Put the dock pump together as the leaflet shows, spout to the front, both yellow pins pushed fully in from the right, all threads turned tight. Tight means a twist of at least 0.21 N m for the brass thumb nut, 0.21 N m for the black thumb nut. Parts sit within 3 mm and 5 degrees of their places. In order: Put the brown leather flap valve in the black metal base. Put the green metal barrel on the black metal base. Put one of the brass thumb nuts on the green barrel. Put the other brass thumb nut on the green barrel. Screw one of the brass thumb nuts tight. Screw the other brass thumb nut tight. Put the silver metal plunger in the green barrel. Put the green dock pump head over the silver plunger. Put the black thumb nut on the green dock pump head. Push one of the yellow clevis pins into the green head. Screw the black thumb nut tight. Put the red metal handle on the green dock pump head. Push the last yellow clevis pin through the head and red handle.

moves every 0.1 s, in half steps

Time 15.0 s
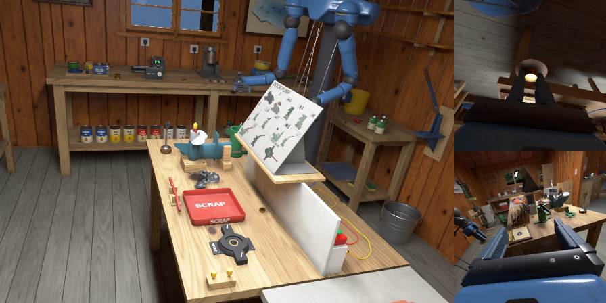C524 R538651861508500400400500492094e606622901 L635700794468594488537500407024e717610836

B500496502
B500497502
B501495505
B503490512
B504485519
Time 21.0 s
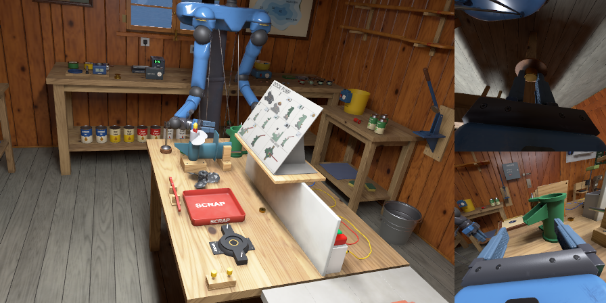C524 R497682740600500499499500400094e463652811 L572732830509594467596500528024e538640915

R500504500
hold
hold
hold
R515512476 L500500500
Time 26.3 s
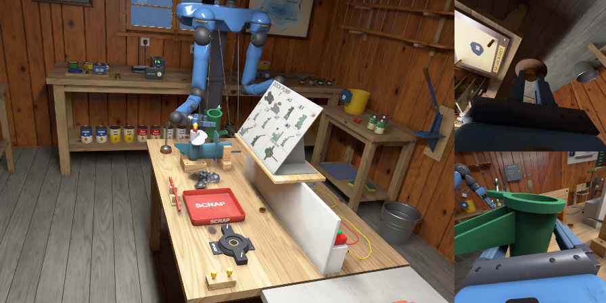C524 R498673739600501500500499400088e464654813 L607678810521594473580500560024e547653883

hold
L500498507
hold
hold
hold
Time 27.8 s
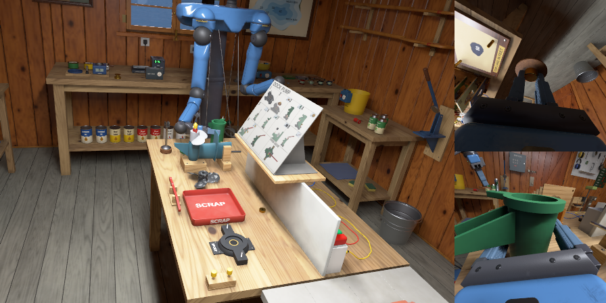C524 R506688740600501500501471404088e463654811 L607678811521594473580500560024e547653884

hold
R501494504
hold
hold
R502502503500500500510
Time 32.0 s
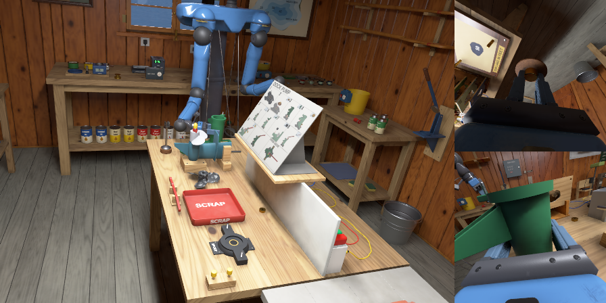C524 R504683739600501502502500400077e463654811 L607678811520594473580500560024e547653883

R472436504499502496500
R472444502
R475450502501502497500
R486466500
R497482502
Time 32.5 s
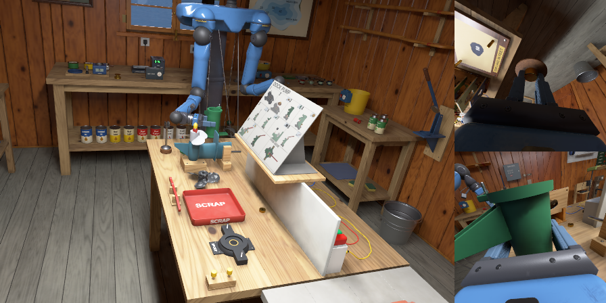C524 R498673739600501500500500400077e464654814 L607678811521594473580500560024e547653883

hold
hold
hold
B499499500
B498496500
B497492501
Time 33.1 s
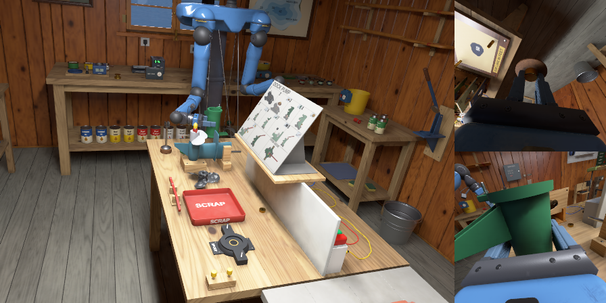C524 R498673739600501500500499400077e463654814 L606678811520594473580500560024e546653883

B495489501
B494486501
B493483501
B491480501
B490477501
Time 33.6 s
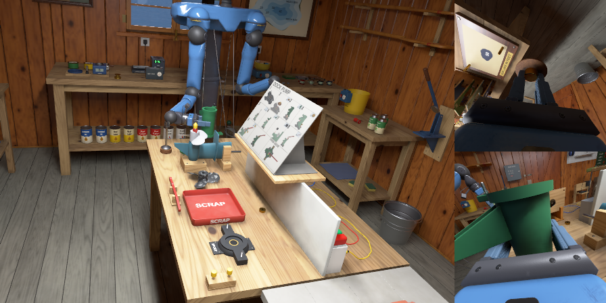C524 R489673738600501501501499400077e454654812 L597678810521594473580500560024e537653882

B489475502
B488472502
B487469502
B486467502
B485465502
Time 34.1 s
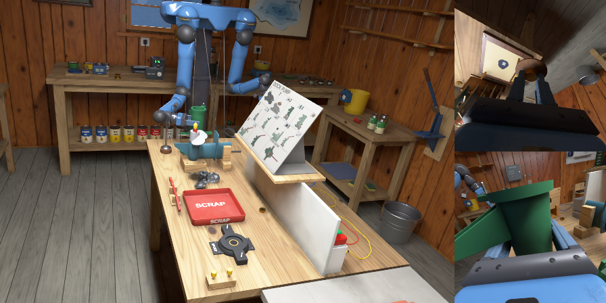C524 R473673735600501501501499400077e437654809 L581678808521594473579500561024e520653880

B484463502
B483461503
B482459503
B482457503
B481456503
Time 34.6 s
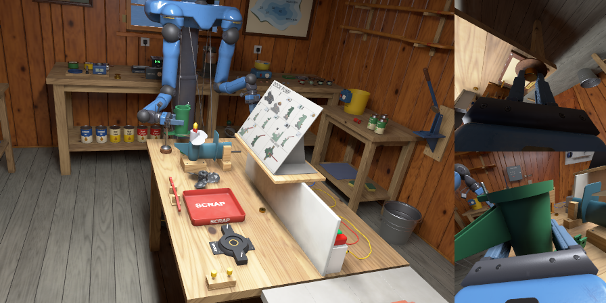C524 R450673731600501502502499400077e414654805 L557678805521594473579500562024e496653876

B481455503
B480453503
B480453503
B479452503
B479452503
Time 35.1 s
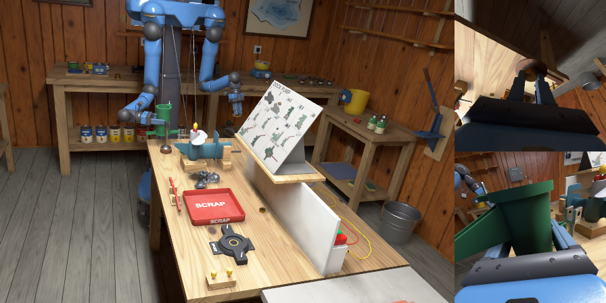C524 R424673726600501503503499400077e387654799 L530678801521594473578500562024e467653872

B479451503
R499488503 B479451503
B480451503
B480452503
B480453503
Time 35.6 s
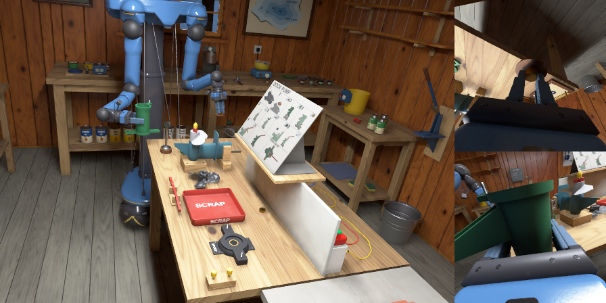C524 R396673721600501505505499400077e359654793 L501678797522594474577500563024e438653867

B480454504
B480455504
B480455503
B481456502
B483458502
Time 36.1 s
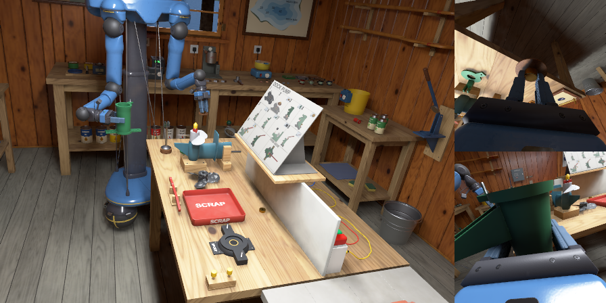C524 R371673716600501506506499400077e332654788 L475678793522594474577500564024e411653862

B483460503
B484462503
B485464502
B486467502
B486469502
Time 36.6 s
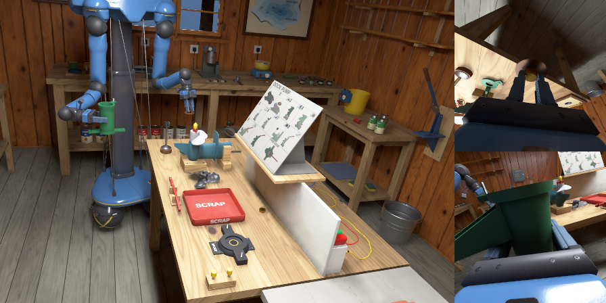C524 R350673711600501507507499400077e311654782 L453678789522594474576500565024e389653858

B487471502
B489474502
B490477502
B491479501
B492482501
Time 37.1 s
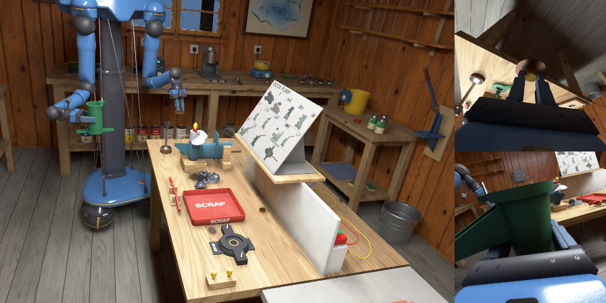C524 R335673707600501507507499400077e296654779 L439678787523594474576500566024e374653855

B494485501
B495488501
B496491501
B498495500
B499498500
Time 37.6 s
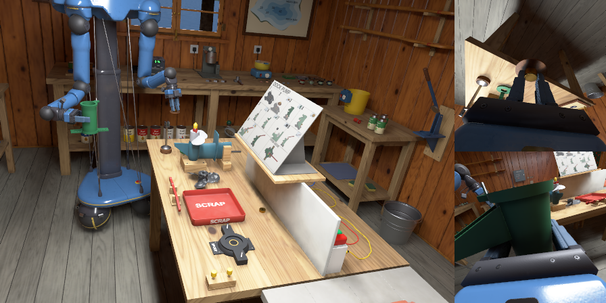C524 R329673706600501508508499400077e290654777 L432677785523594474575500566024e367653854

B502496500
B506490499
B512482497
B517474496
B522466495
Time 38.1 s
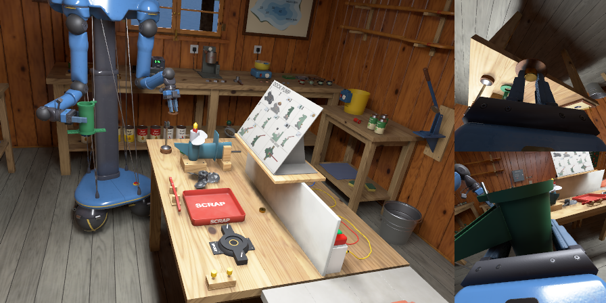C524 R326673699600501507507499400077e286654770 L430678778522594474576500565024e364653845

B525460495
B529455494
B532451493
B534448493
B535445493
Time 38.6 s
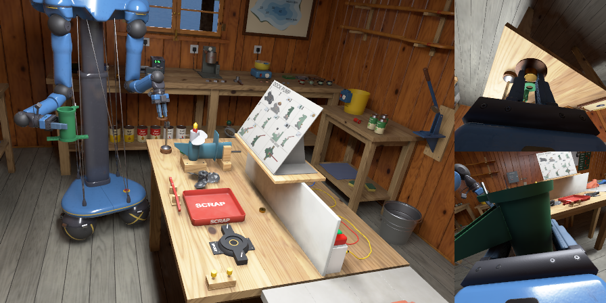C524 R312673670600501505505499400077e274654742 L417678746522594474577500563024e354653816

B536444492
B537444492
B536445492
B534447492
B532450493
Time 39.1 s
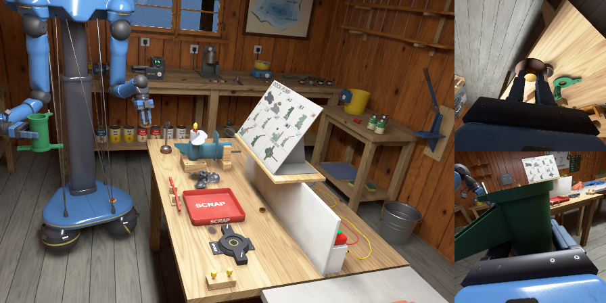C524 R293673635600501502502500400077e258654709 L401678708521594473579500561024e340653781

B530455494
B526460495
B522466495
B517473496
B513480497
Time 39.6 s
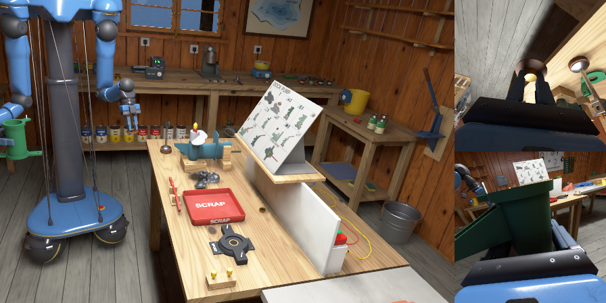C524 R280674612600501500500500400077e247654687 L389678683521594473580499559024e330653757

B508488498
hold
B502500500
B504501501
B507500500
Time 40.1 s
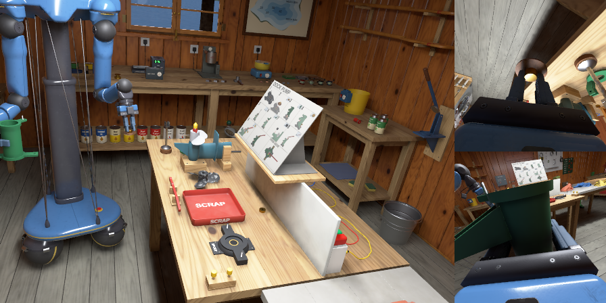C524 R279673610600501499499499400077e245654684 L388677680520594472581500559024e329653753

B510500500
B513499500
B516500501
B519500500
B521500500
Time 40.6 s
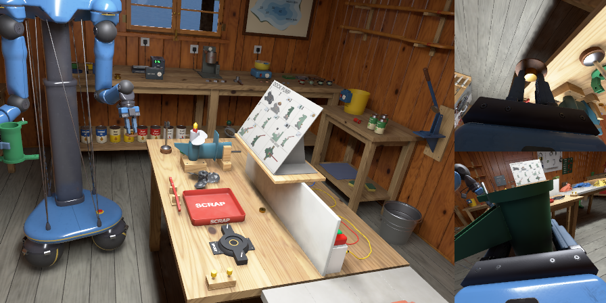C524 R283673602600501499499499400077e249654677 L392677673520594473581500559024e333653746

B523501501
B525501501
B527501500
B530500500
B532501501
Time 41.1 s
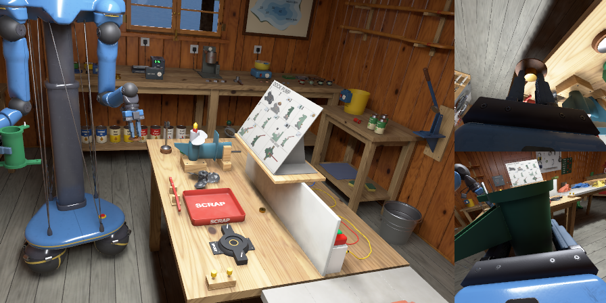C524 R291673591600501500500499400077e257654665 L400678661520594473581500559024e341653734

B534501501
B535501501
B537501501
B538501501
B540501501
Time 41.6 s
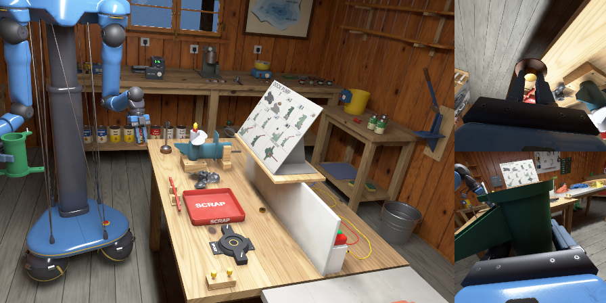C524 R303673574600501500500499400077e269654648 L411678645520594473580500560024e352653718

B541501501
B542501501
B542501501
B543501501
B544501501
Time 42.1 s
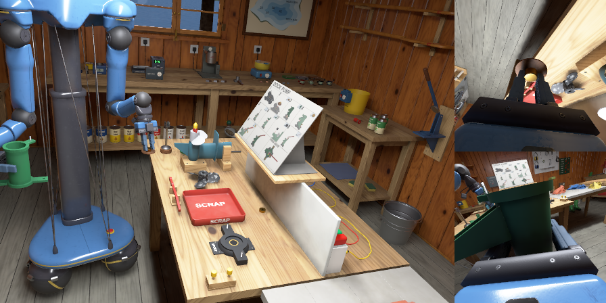C524 R316673554600501500500499400077e281654628 L425678626521594473580500560024e364653698

B544501501
B544501501
B543501501
B543501501
B543501501
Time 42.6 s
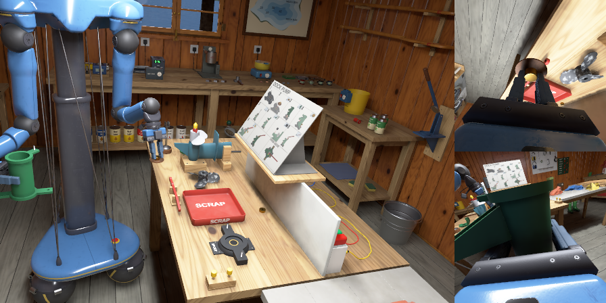C524 R330673534600501501501500400077e295654608 L438678606521594473580500560024e378653678

B542501501
B541501501
B540501501
B539501500
B538501500
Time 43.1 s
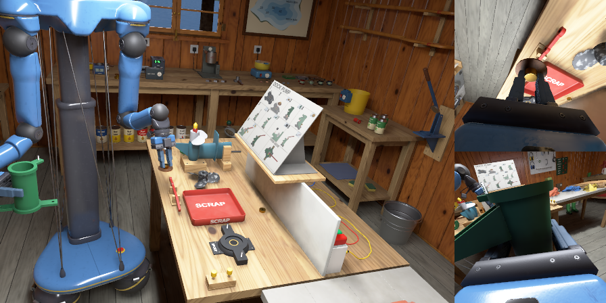C524 R343673515600501501501500400077e308654589 L451678587521594473580500560024e390653659

B537500501
B535500501
B532501501
B530501501
B529501501
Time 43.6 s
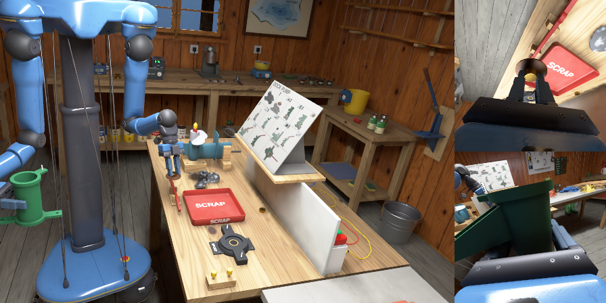C524 R354673499600501501501500400077e318654573 L461678571521594473579500561024e401653644

B527501500
B524501500
B522500501
B520500501
B517500500
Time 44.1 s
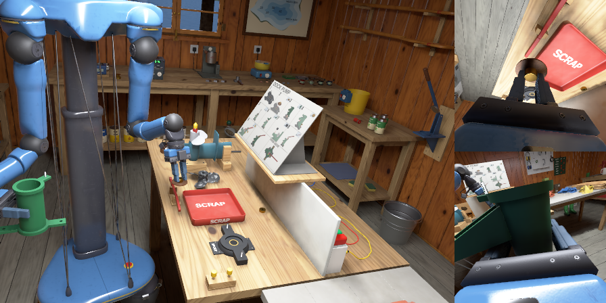C524 R361673488600501502502500400077e326654562 L469678561521594473579500561024e408653633

B514500500
B511500500
B508501500
B506501500
hold
